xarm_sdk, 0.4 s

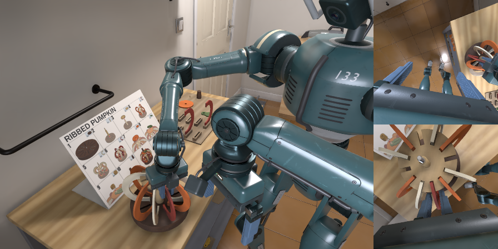R 494 -142 145, 0 -15 -99, -100 0 0, 20. L 477 109 327, 0 0 -100, 0 -100 0, 110. Base. Camera 686 334 719, -41 -73 -54, -87 49 -1
right.set_servo_cartesian([494.3, -142.1, 145.4, 180.0, -8.6, -90.2])
right.set_gripper_position(151)
left.set_servo_cartesian([476.7, 109.5, 326.7, 180.0, 0.0, 0.0])
left.set_gripper_position(850)
base.move(0.0, 0.0, 0.0)

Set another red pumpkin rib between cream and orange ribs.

right.set_servo_cartesian([494.2, -142.1, 156.4, 180.0, -8.7, -90.2])
right.set_gripper_position(182)
base.move(-0.1, -0.1, 0.0)
